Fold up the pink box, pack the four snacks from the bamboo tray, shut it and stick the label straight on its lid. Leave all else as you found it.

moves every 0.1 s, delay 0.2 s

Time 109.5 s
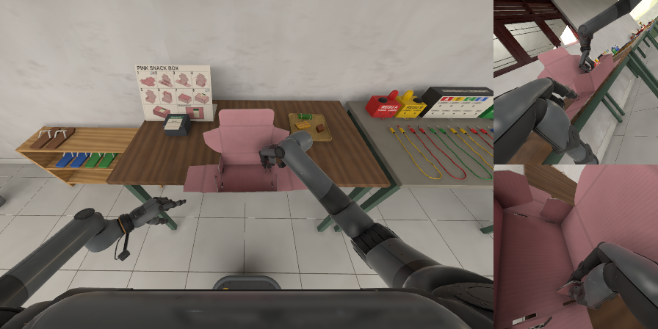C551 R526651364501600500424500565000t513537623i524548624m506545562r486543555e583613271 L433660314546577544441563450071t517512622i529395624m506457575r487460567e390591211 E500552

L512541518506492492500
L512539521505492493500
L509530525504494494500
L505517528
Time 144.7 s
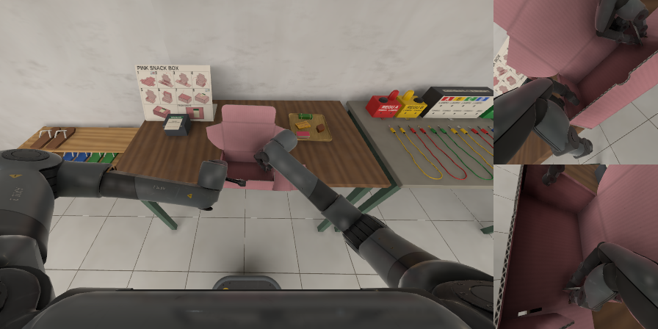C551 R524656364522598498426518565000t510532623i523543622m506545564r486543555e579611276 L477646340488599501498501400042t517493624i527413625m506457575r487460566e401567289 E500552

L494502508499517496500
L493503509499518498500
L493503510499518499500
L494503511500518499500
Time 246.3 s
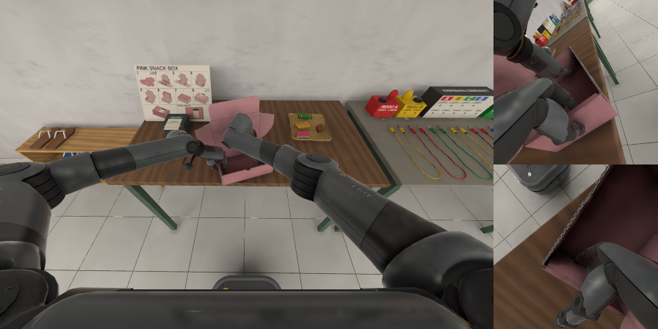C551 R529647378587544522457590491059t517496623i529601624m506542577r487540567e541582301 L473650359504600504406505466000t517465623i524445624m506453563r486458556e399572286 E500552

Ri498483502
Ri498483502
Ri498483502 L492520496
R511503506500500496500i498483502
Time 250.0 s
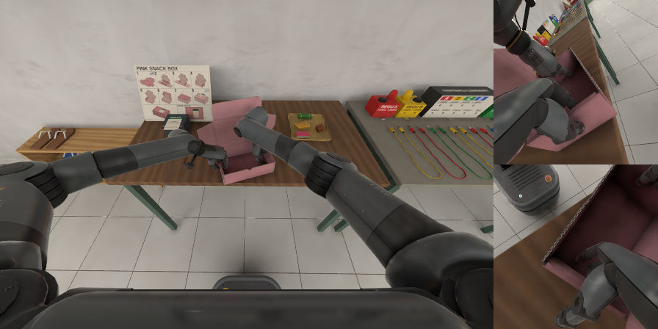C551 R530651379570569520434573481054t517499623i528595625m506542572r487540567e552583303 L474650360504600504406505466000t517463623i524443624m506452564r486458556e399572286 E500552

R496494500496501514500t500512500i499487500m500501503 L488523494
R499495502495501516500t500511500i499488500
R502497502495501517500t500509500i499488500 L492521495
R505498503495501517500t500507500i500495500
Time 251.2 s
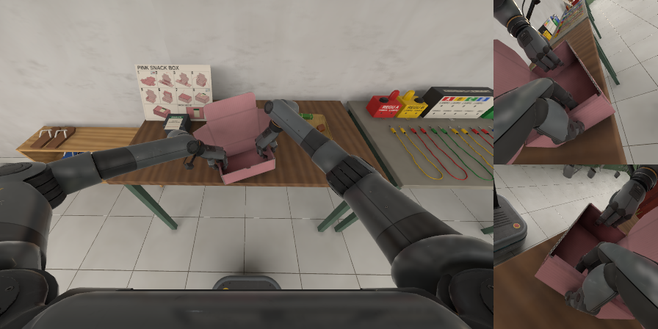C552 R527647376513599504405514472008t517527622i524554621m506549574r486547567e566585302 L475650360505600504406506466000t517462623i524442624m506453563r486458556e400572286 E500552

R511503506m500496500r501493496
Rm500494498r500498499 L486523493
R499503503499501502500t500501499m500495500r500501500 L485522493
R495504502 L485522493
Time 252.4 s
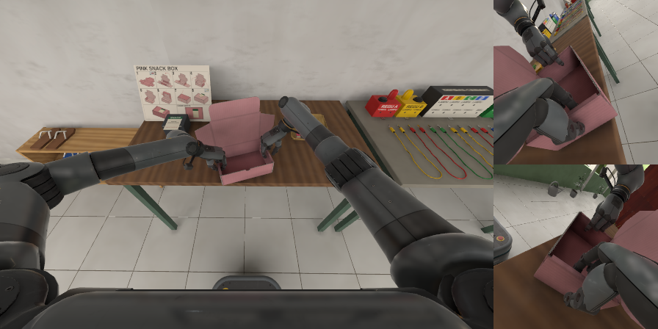C551 R528647378498600500403498475011t517527623i525567625m506542574r487540567e564582303 L473650359503600504406504465000t516464623i524444624m506453563r486458556e398572286 E500552

R496508498t500503500m500501501 L491521496
R496508499t500503500 L491521496496500500500
Rt500503500
Rt500503500
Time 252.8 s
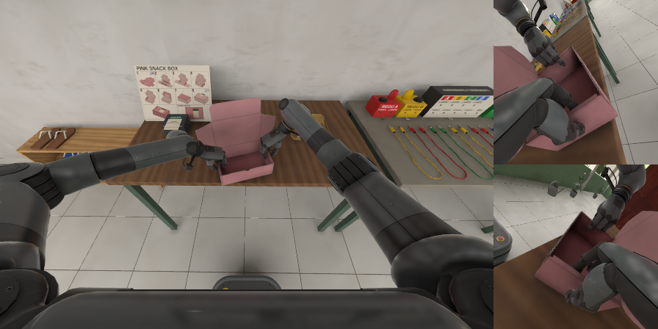C551 R528648377498600501403498475008t517531623i525568625m506543573r487540567e565584302 L473650359503600504406504466000t516465623i524444624m506453563r486458556e398572286 E500552

Rt500503500
Rt500503500
Rt500503500
Rt499503500
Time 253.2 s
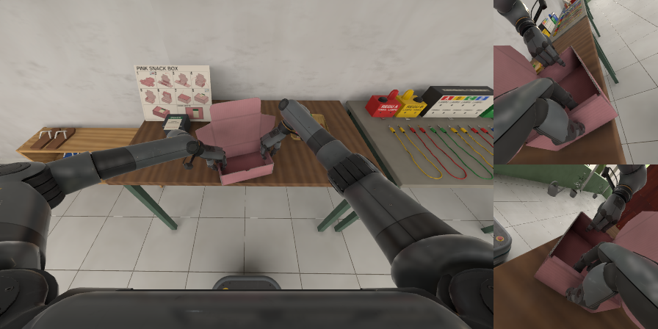C551 R528648377498600501403498475004t517535623i525568625m506543572r487540567e565584302 L473650359503600504406504466000t516465623i524444624m506453563r486458556e398572286 E500552

Rt499503500
Rt500503500
Rt500503500
Rt500503500
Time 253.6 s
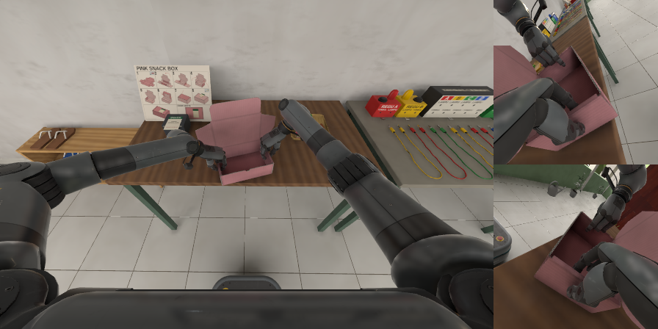C551 R528648377498600501403498475000t517538623i525568625m506543572r487540567e565584302 L473650359503600504406504466000t516465623i524444624m506453563r486458556e398572286 E500552

Ri500496499
Rt501506498i499490498m500501501r500500498
Rt502512495i499486496m500500498r500500497
Rt502513494i499487496m500500497r500500497
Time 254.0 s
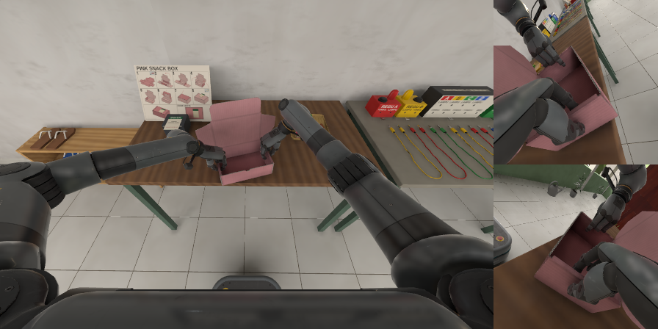C551 R528648377498600501403498475000t517541624i525565625m506543572r487540566e565584302 L473650359503600504406504466000t516465623i524444624m506453563r486458556e398572286 E500552

Rt502514494i499487496m500500497r500500497
R498506500i499488496m500500497r500500497 L491521495
R498506499m500500497r500500497 L491521494 B502500500
R498505498m500500497r500500497 L492521492 B503500500
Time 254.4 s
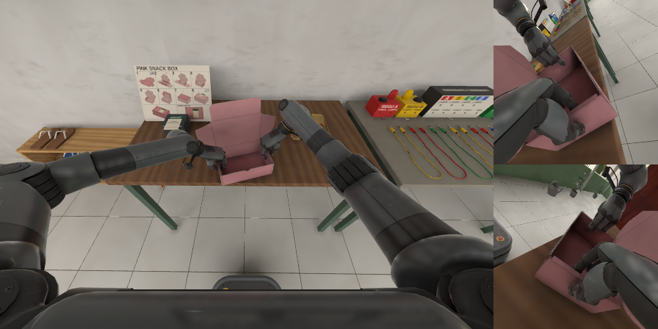C551 R528648377498600500403498475000t516541623i525562624m506544568r487540562e566584302 L473650359503600504406504466000t516465623i524444624m506453563r486458556e398572286 E500552

R498505498 L492521492 B504500500
R498505497m500501498r500501498 L492521491 B505500500
R499505495 L492521490 B506500500
R499506495 L492521489 B507500501
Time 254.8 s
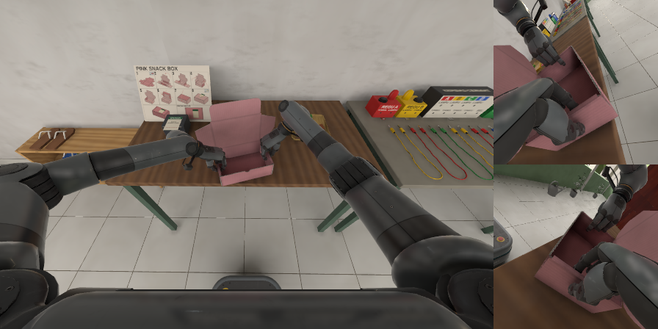C551 R528648375498600500403498475000t516542623i525562624m506544565r487540559e567586301 L473650358503600503406504466000t516465623i524445624m506453563r486458556e398572285 E500552

R498506494m500500499r500501498 L492521488 B508500501
R498505493 L492521487 B509500500
R498505492 L492521487 B509500500
R498506491 L492521486 B510500500
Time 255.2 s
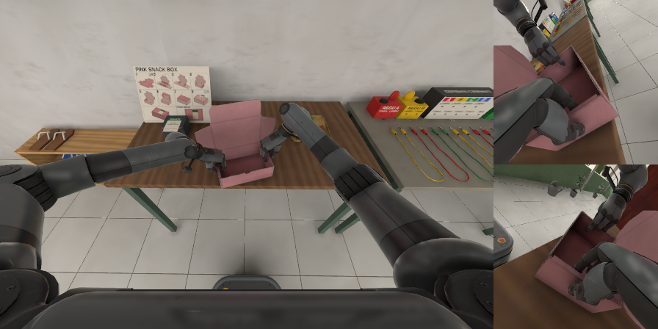C551 R528649372498600500403498475000t516542622i525562624m506545564r487542557e572591298 L473650355503600504406504466000t516465623i524445624m506453563r486458556e395571284 E500552

R498505490 L492521485 B511500500
R498505490 L492521484 B512500500
R498506489e513508490 L492521483 B513500500
R498506488e513508489 L493521483 B514500501
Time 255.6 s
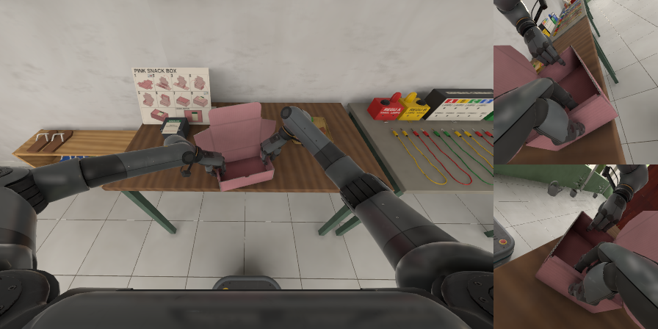C551 R528648368498600500403498475000t516542622i525562624m506545563r487542556e576595294 L473650350503600504406504466000t516465623i524445624m506453563r486458556e393570281 E500552

R498506488 L493521482 B514500501
R498505487 L492521482e494501491 B514500500
R498505487 L492521481e494501491 B515500500
R498506486 L492521480e494503490 B516500500
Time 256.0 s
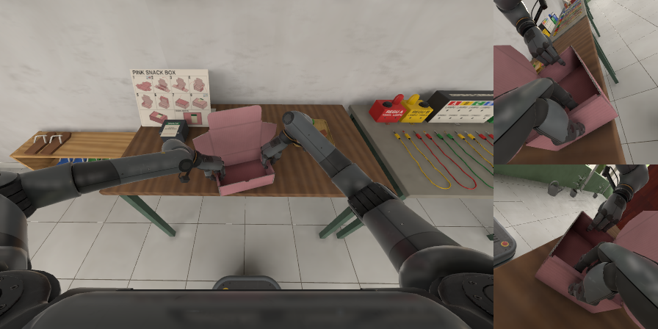C551 R528648363498600501403498475000t516542622i525562624m506545563r487542556e581597290 L473650345503600504406504466000t516465623i524445624m506453563r486458556e391569279 E500552

R498506486 L492521480e494505489 B516500500
R498505485 L492521480e494504489 B516500500
R498505485 L492521480e494503489 B517500500
R498506485 L492521479 B517500500
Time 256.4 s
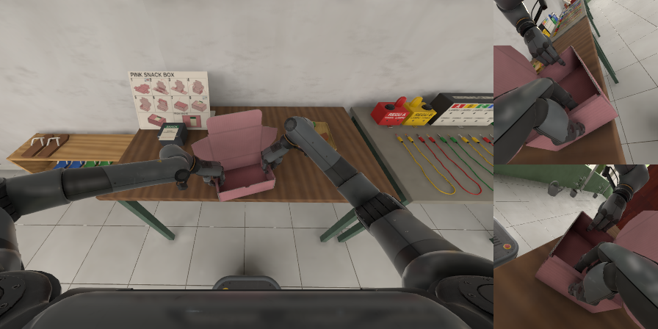C551 R528649356498600501403498475000t516542622i525562624m506545563r487542556e585601285 L473651339503600504406504466000t516465623i524445624m506453563r486458556e388568275 E500552

R498506485 L492521479 B518500500
R498505485 L492521480 B517500501
R498505485 L492521480 B517500501
R497505485t502513496r500501500 L492520480 B517500500
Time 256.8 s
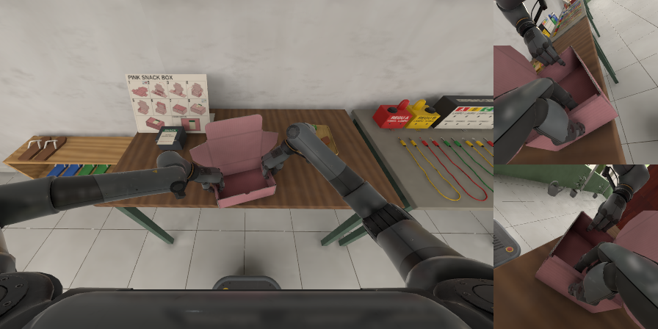C551 R528649348498600501403498475000t517542622i525562624m506545563r487542556e590604279 L473651330503600504406504466000t516465623i524445624m506453563r486458556e385567271 E500552

R497505484 L492521479 B518500500
R498505484 L492521480 B518500500
R498506485 L492520480 B517500500
R497506486 L492520481 B517500500
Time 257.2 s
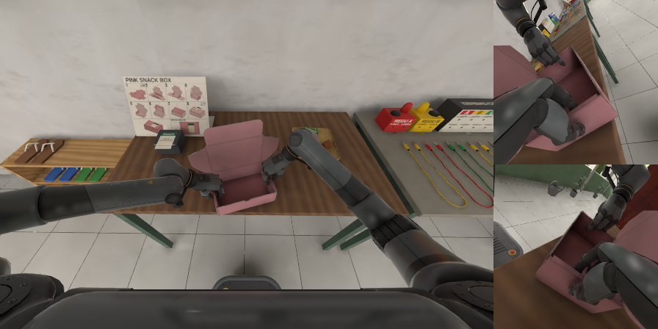C551 R528649340498600501403498475000t517542623i525562624m506545563r486543556e593606273 L473651323503600504406504466000t516466623i524445624m506453562r486458556e383567267 E500552

R497505486 L492520481 B517500500
R498505486 L492520481 B517500500
R498505487 L492520482 B516500500
R498505487 L492520483 B515500500
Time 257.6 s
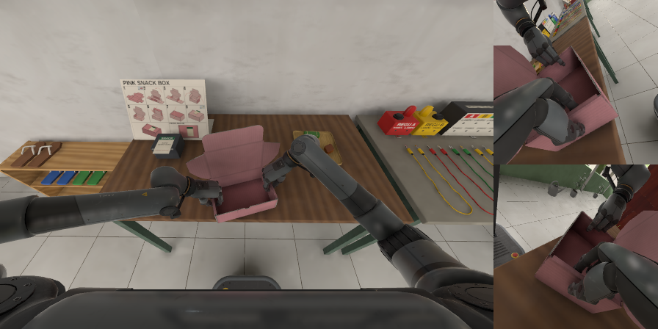C551 R528649333498600500403498475000t517542623i525562624m506545563r486543556e596608268 L473651316503600503406504466000t516466623i524445624m506453562r486458556e381567262 E500552

R497505488 L492520484 B514500500
R497505488 L492520484 B514500500
R498505489 L492520484 B514500500
R498505489 L492520485 B514500500
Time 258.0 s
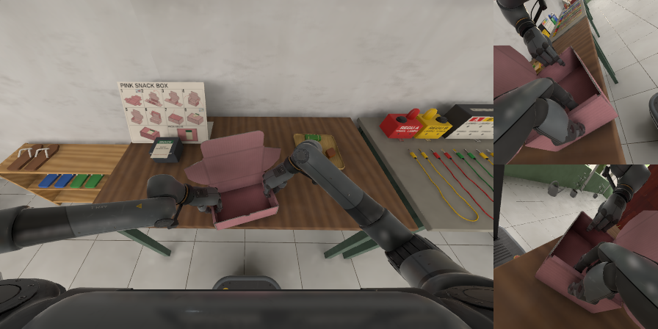C551 R528649327498600501403498475000t517542623i525562624m506545563r486543556e598608263 L473651310503600503406504466000t516466623i524445624m506453562r486458556e380566258 E500552

R497505490 L492520486 B512500501
R497505491 L492520487 B511500501
R498505492 L492520488 B511500500
R497505492 L491520488 B510500500
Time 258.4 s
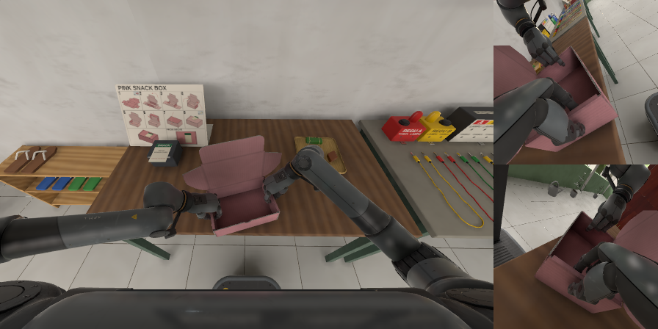C551 R528649322498600500403498475000t517542623i525562624m506545563r486543556e600609258 L473651304503600503406504466000t516466623i524445624m506453562r486458556e379566254 E500552

R497505494 L491520490 B509500500
R497505494 L491520491 B508500500
R497505495 L491520492 B508500500
R497505496 L491520493 B506500500
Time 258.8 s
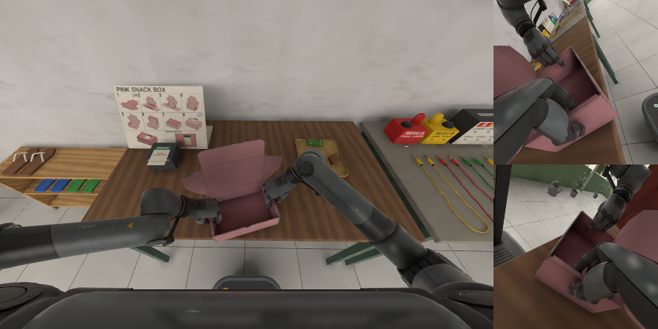C551 R528649318498600500403498475000t517542623i525562624m506545563r486543556e602609255 L473651300503600503406504466000t516466623i524446624m506453562r486458556e378566252 E500552

R497505497 L491520494 B505500500
R497505498 L491520495 B504500500
R497505499 L491520496 B504500500
L491520497
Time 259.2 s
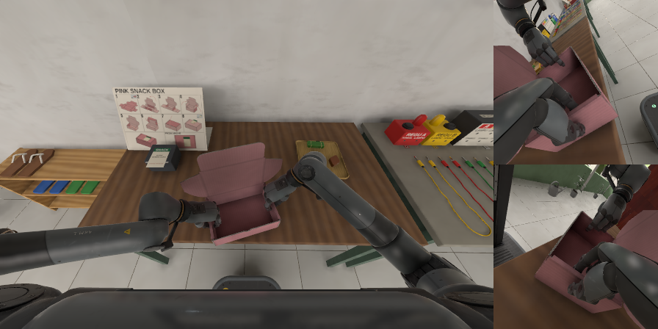C551 R528649315498600500403498475000t517542623i525562624m506545563r486543556e603609253 L473651297503600503406504466000t516466623i524446623m506453562r486458556e378566250 E500552

R498505502 L491520498 B501500500
R498505502
L491518499
L491517499
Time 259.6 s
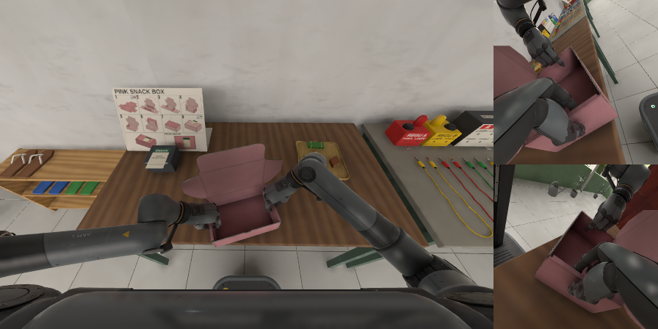C551 R528649314498600500403498475000t517542623i525562624m506545563r486543556e603609252 L473651296503600503406504466000t516466623i524446623m506453562r486458556e377566249 E500552

L491516499
hold
hold
R500495505500501500500 L492507500
R502491510500502500500 L493500501
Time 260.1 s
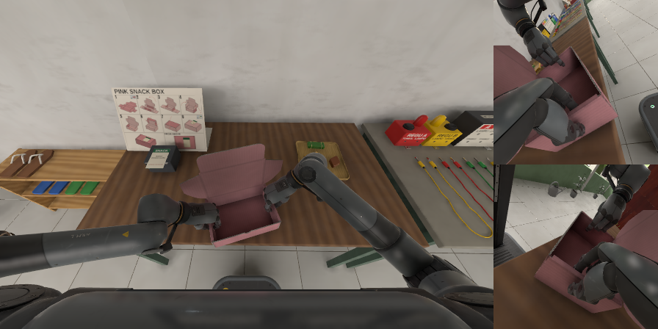C552 R528649314498600500403498475000t517542623i525562624m506545563r486543556e603609252 L473651296503600503406504466000t516466623i524445624m506453562r486458556e377565249 E500552

R505493517500504499500 L496497510499501499500
R508497522500506499500t501509496i499485495 L500496518500503499500t502486495i499514494m500502500
R511500525500506500500 L502498523500504500500
R513500526501506500500t501507497 L502501525499504500500t501488496
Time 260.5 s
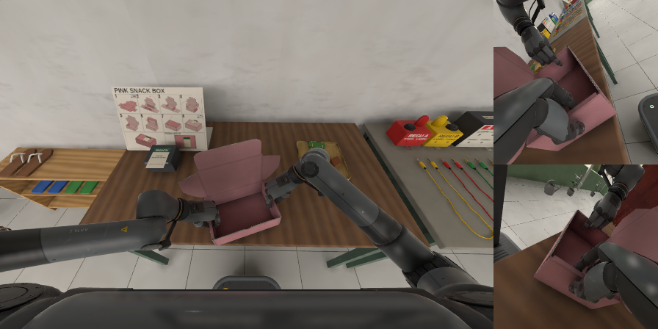C552 R530646318498600499402498481000t516546622i525565625m506545563r486543556e604608254 L473649298504600502406504467000t517463623i524442625m506454563r486458556e379563251 E500552

R512501525501507499500 L501502527500505500500
R511500525501507499500 L500503526500505500500
R512500526501506499500t502505498i499482494 L500503526500505501500
R512500526501506499500 L499503526500504501500
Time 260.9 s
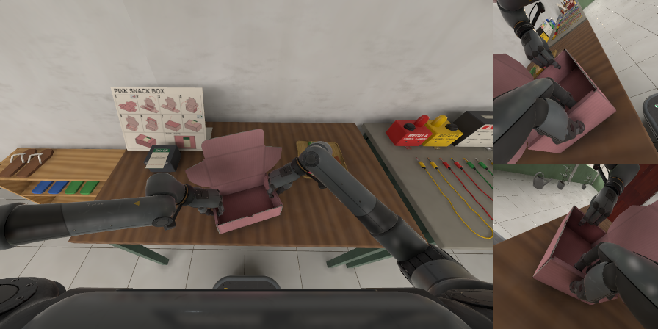C552 R533646327498600499401498489000t516547621i525567625m506545563r486543556e602608257 L475648308504600501404505473000t517462623i525441625m506454563r486458556e381564258 E500552

R512501526501507499500t502504499 L499503526500504501500
R513501526501507499500t501503499 L499504525500505501500t501491497
R513500526501507499500 L499504525499505501500
R513500524501506499500t501502499 L499503526499505501500t500492497
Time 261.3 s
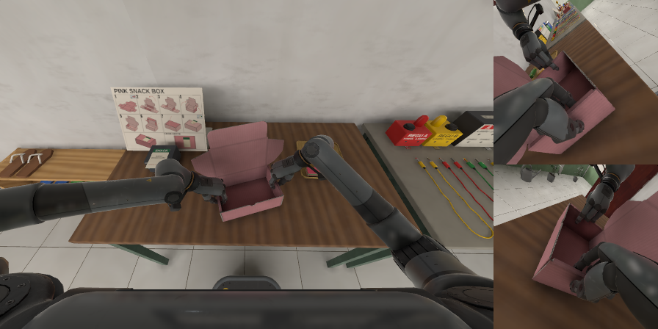C552 R536646338498600500400498499000t517548621i525568625m506545563r486543556e600607263 L477649320504600501402505480000t517460622i525439625m506454563r486458556e386566269 E500552

R511500516 L499503526500505501500t500493498
L499504525500505501500
L499503525500504500500
L500503525499504500500e514504517
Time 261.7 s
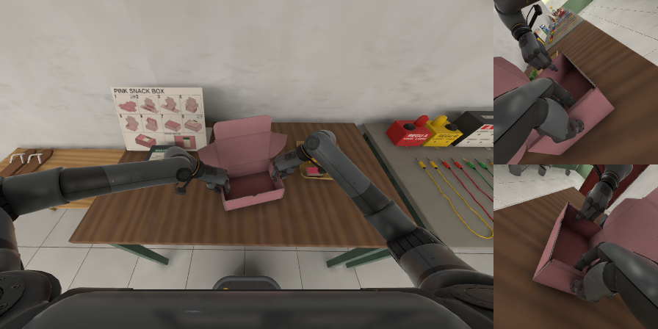C552 R539646344498600500400498504000t517548621i525567625m506545563r486543556e599606265 L479649331504600501401504487000t517460623i525439625m506455563r486458556e391568276 E500552

Ri498481494 L501502526499505501500i499519492
Rt501505498i498481493 L501502524500505501500t501491497i498519492
L501502515500503500500
hold
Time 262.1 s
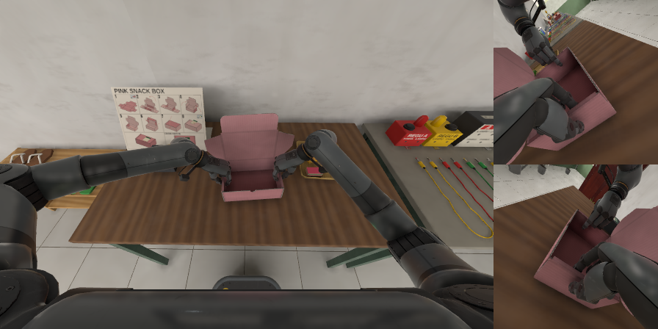C552 R539646344499600500400499504000t517545622i525565625m506545563r486543556e600606266 L480649341504600500400504492000t516462623i525441625m506455562r486458556e395569282 E500552

R500499500500500500500t501508497 L498501501
hold
R501500500
R500503500
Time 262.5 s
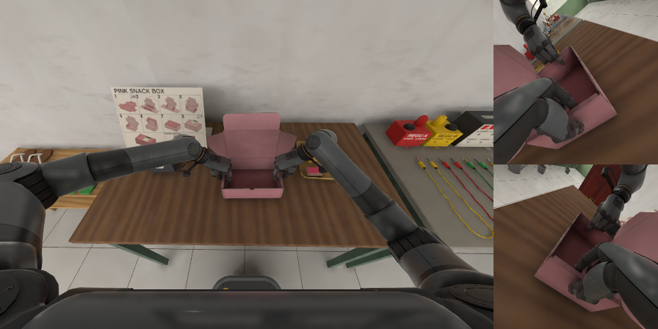C552 R539646344499600500400499505000t517544622i525564625m506545563r486543556e600606266 L480649343504600500400504494000t516462623i524442625m506455562r486458556e397570284 E500552

R500505500
R499507500
R499507501
R499508500
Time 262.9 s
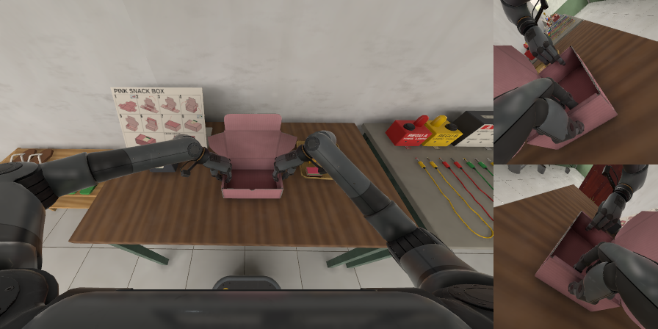C552 R539647344499600501400499505000t517544622i525564625m506545563r486543556e599606265 L480649343504600500400504494000t516462623i524442625m506455563r486458556e397570284 E500552

R499509500
R499511500
R499512500t501510496i499486495
R499514500t502514495i499488497
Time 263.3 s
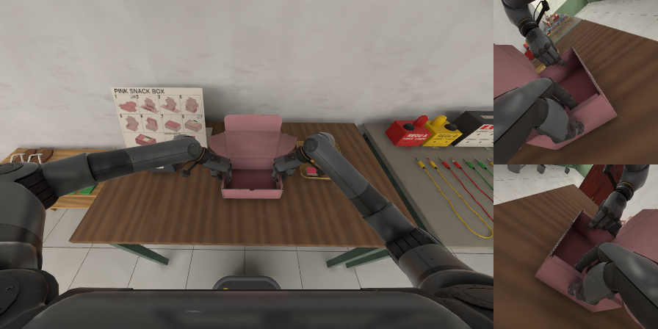C552 R538649345498600501400498505000t517542623i525562623m506545563r486543556e599606266 L480650343504600501400504493000t515462623i524442625m506455563r486458556e397571284 E500552

R500515500
R500515500
R500516500
hold
